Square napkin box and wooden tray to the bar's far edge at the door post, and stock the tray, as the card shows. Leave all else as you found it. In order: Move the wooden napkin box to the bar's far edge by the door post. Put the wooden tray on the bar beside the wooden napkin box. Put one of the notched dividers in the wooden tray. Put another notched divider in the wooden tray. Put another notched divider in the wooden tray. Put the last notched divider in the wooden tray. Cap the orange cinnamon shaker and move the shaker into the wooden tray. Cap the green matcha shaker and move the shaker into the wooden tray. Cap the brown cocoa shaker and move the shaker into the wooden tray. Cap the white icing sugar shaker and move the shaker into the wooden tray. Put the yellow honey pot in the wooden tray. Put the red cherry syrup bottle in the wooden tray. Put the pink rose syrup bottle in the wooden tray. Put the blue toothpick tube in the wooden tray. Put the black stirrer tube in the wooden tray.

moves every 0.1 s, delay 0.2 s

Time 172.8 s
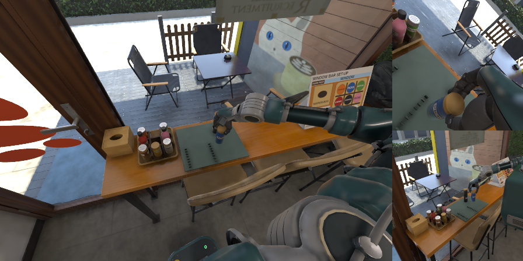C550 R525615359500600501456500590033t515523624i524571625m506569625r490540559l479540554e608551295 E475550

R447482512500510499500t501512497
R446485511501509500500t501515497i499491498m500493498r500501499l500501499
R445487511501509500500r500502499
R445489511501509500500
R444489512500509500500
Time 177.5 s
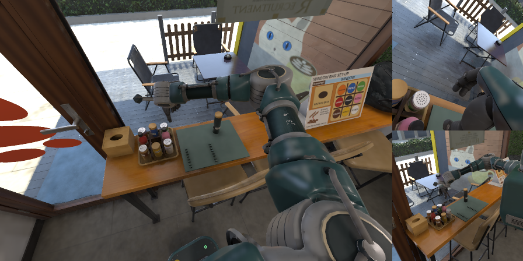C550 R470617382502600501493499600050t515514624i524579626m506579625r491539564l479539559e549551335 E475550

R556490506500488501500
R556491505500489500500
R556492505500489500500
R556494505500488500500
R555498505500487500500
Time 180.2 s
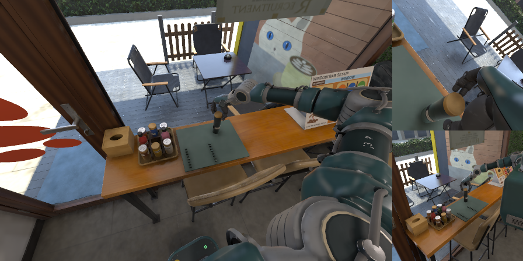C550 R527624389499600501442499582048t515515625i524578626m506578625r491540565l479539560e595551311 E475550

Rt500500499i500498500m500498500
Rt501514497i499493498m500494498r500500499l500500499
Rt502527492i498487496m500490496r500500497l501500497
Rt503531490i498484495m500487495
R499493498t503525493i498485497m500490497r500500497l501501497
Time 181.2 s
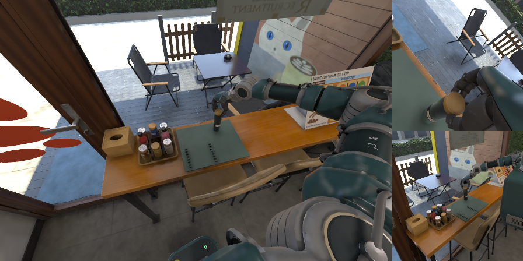C550 R526618389499600501442499582032t515524624i524572625m506570624r491540560l480539555e596550310 E475550

R453475485t502519495r500501498l500501498
R450481484e478490519
R449483483
R449483483t502518496r500502499l500501499
R450483483
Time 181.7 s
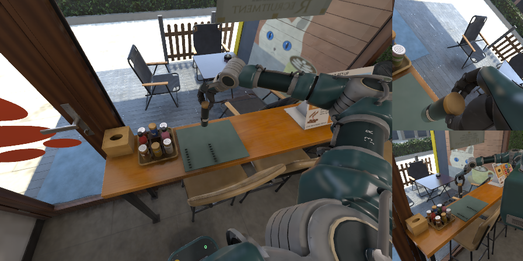C550 R507603383500600501442499582032t515523624i524572625m506570624r490540557l479540552e589546316 E475550

R450483483
R449484483e465488519
R449484483500499500500
R450483484
R450483483
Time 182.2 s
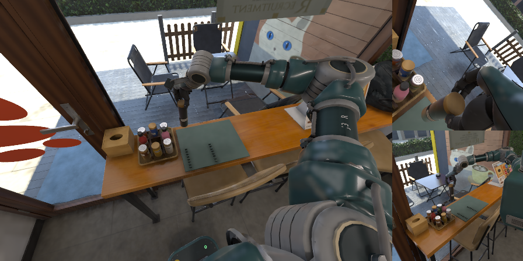C550 R481594375500600501442499582032t515523624i524572625m506570624r490542556l478541551e574541326 E475550

R449488483
R449496483e456493511
R456511486
R468530489
R482544493t501517496i499489498r499501500
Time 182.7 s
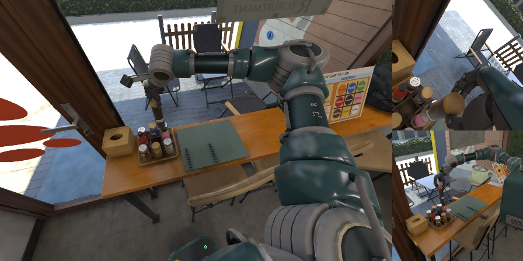C550 R456588367500600501442499581032t515523624i524572625m506570624r490542556l478541551e552536334 E475550

R494548497
R499542498e494520502
R500532497e496514501
R499518497t501516496i498490498m500495499
R499507498
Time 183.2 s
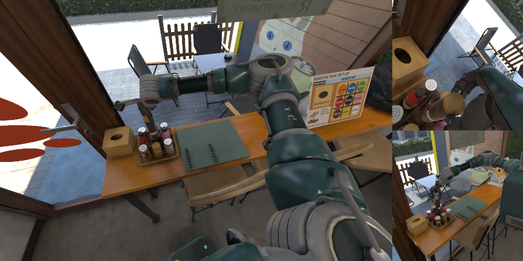C550 R447608365500600501442499582032t515523624i524572625m506570624r490543556l478541551e543545336 E475550

Rt502515497
hold
Rt502514497i499490498
Ri499491498m501496499
R500501499t501513497
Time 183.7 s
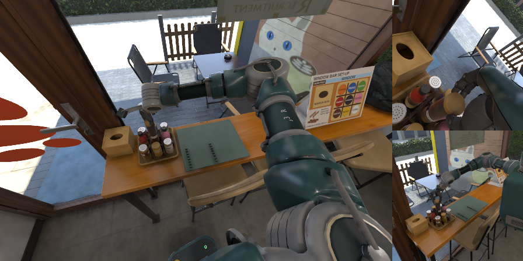C550 R447613365500600501442499581033t514523624i524572626m506570625r490543556l478541551e542547336 E475550

R500507499
R501515500501501500500
R500520500t502512497
R500521499
R499517498i499492498
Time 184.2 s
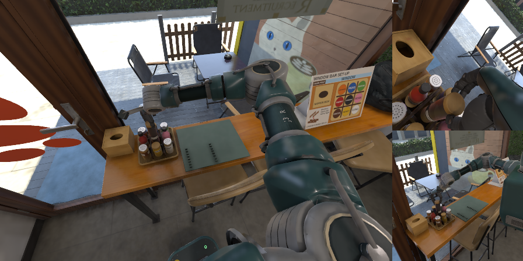C550 R447616365500600502442499582033t514523624i524572626m507570625r490543556l478541551e542549336 E475550

R500511498t502514497i498491498
R500505498t502516496i498490498m500495498
Rt502517496m500494498
Rt502518496i499489498
hold
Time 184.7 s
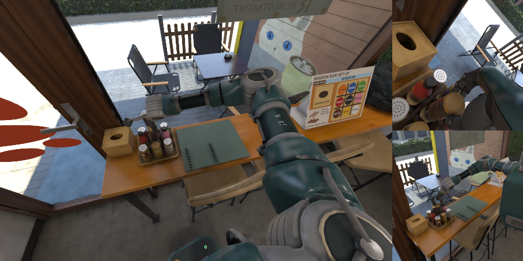C550 R447623365500600502443498582033t515523624i524572625m507570625r490543556l478541551e542553336 E475550

Rt501514497i499491498m500495498
Rt500504499i499497499m500498499
R499499498t500499500i499501500m500501500
Rt500499500i499501500m500501500
R499498498t500498500i500502500m500502500
R500490498t500498500i500502500m500503500e500493500
R501481497t500494500i500506500m500506500r500499501l500499501e502487501
R507473489500500500500t500489500i500510500m500511500r500498504l501498503
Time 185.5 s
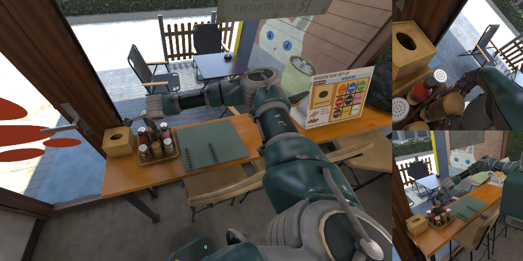C550 R447623365500600502443498582036t515521624i524574626m507571625r490543556l478541551e541553336 E475550

R516471478r500499503l501498505
R523469470m500506501r500499507
R527476465
R528481462r500499505l500500502e528487493
R528484462r500500502l500500502e527488492
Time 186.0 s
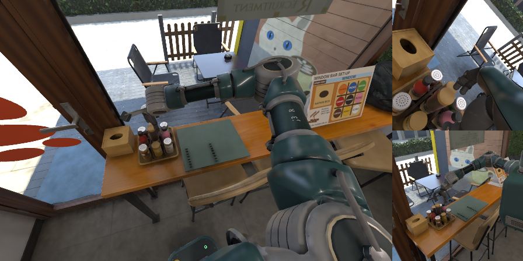C550 R453610358499600502443498582058t515510624i524584625m507583625r490541561l479539555e549545335 E475550

R527489463r500500502
R525495466l501500502
R518503475
R510509485
R503508493
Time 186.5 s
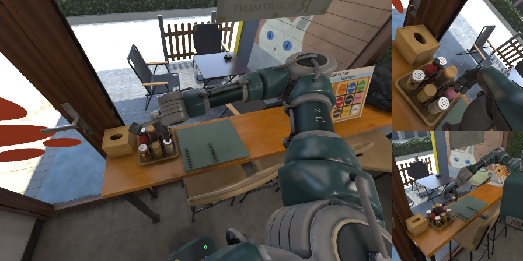C550 R466604342499600502443498582060t515509624i524584625m507584626r490540566l478539558e563542332 E475550

hold
hold
hold
hold
hold
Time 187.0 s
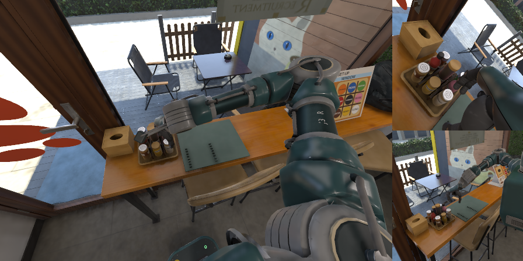C550 R470606337500600502443498582060t515509624i524584625m507584626r490540566l479539559e565544331 E475550

hold
hold
hold
hold
hold
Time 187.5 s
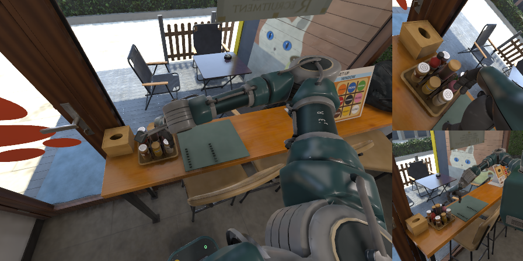C550 R470606337500600502443498582060t515509624i524584625m507584626r490540566l479539559e565544331 E475550

hold
hold
hold
hold
hold
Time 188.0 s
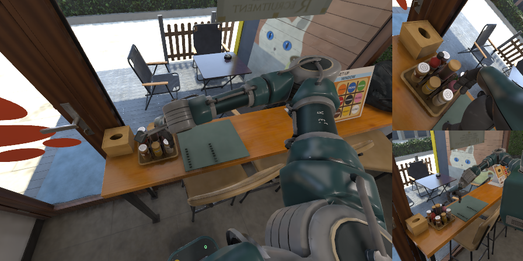C550 R470606337500600502443498582060t515509624i524584625m507584626r490540566l479539559e565544331 E475550

done
